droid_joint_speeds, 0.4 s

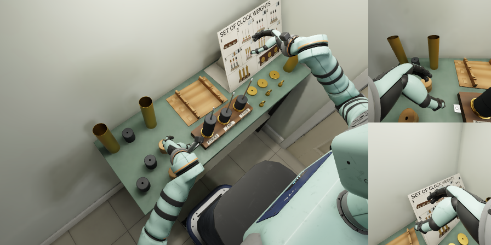R joints 11 49 13 135 61 -101 129, 469 -351 321, 62 44 -65, 57 -82 0, 58, tips 12 4 104, 20 75 106, 5 75 105. L joints 26 31 -45 128 40 -102 137, 406 48 142, 14 -60 -79, -88 -44 17, 58, tips 13 -3 105, 20 -74 105, 5 -75 106. Torso joints 281. Base. Camera 186 235 866, 34 -31 -89, -65 -76 2

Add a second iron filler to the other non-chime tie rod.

[0.00, 0.00, 0.00, 0.00, 0.01, -0.01, 0.00, 0.28, 0.000, 0.000, 0.000, 0.000, 0.000, 0.000, 0.000, 0.000, 0.000, -0.25, 0.60, 0.20, -0.05, -0.21, 0.73, -0.37, 0.27, 0.000, 0.000, 0.000, 0.000, 0.000, 0.000, 0.000, 0.000, 0.000, -0.002, 0.000, 0.000, 0.000]
